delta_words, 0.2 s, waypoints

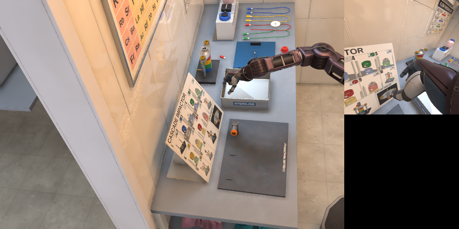R 67 1151 1185, -47 87 -18, -36 0 93, 23, tips 13 15 104, 13 64 105, 6 37 62, -8 34 55, -18 33 50. Base. Camera 2142, -11 73 67, 99 15 0

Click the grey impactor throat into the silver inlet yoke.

R up 1 near 1 tipaway 0 close 1t501499500i500500500m500500500r500500500l501500499 B508599491
